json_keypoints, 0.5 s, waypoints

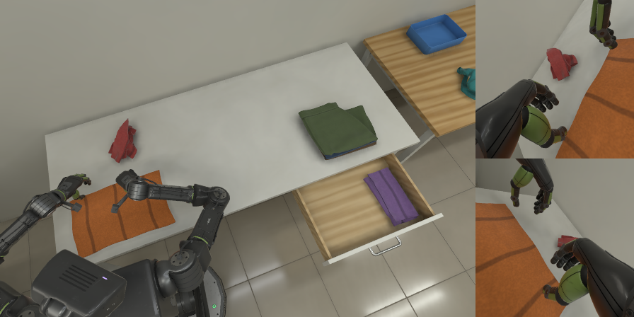R 465 -50 920, 11 6 -99, 86 49 13, 41, tips 14 19 124, 21 75 125, 4 75 125, -12 76 122, -27 77 109. L 525 135 913, 14 -1 -99, -86 50 -12, 42, tips 15 -18 124, 21 -75 125, 4 -75 125, -13 -76 122, -28 -78 109. Base. Camera -84 -364 2066, 41 -13 -90, -33 -94 -2
{"right": {"points": [451.4, -57.0, 1038.5, 438.8, -64.8, 915.6, 491.7, -35.0, 923.5], "thumb": [14.5, 18.6, 124.3], "index": [20.7, 74.9, 125.2], "middle": [3.9, 74.8, 125.1], "ring": [-12.3, 75.7, 121.5], "little": [-27.0, 77.4, 109.4]}, "left": {"points": [508.6, 135.5, 1031.8, 498.4, 150.5, 909.2, 551.5, 119.3, 916.7], "thumb": [14.6, -18.3, 123.9], "index": [20.9, -75.4, 125.1], "middle": [4.2, -75.2, 125.2], "ring": [-12.5, -76.0, 121.9], "little": [-28.0, -77.9, 109.5]}, "base": [0.0, 0.0, 0.000]}

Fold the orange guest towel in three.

{"right": {"points": [364.1, 84.0, 1039.4, 351.9, 62.3, 918.1, 378.2, 117.8, 921.1], "thumb": [14.6, 18.4, 124.3], "index": [20.7, 75.0, 125.2], "middle": [3.9, 74.8, 125.0], "ring": [-12.3, 75.3, 121.5], "little": [-27.1, 77.6, 109.4]}, "left": {"points": [527.6, 215.3, 1030.6, 518.1, 231.9, 908.2, 547.7, 177.8, 914.2], "thumb": [14.7, -18.1, 123.9], "middle": [4.2, -74.7, 125.1], "little": [-27.9, -78.1, 109.5]}}
